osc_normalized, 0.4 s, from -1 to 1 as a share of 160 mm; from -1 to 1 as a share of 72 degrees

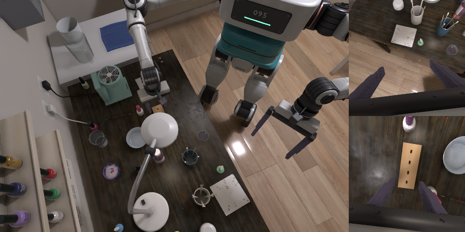R 504 -271 57, 1 0 -100, 76 -64 1, 68. L 509 228 214, 40 -8 -91, -20 -98 0, 128. Base. Camera 859 44 994, -34 -22 -91, -46 89 -4

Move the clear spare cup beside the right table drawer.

[0.300, -0.214, 0.269, -0.001, -0.181, -0.229, -0.35, 0.000, 0.000, 0.000, 0.000, 0.000, 0.000, -1.00, 0.000, 0.000, 0.000]
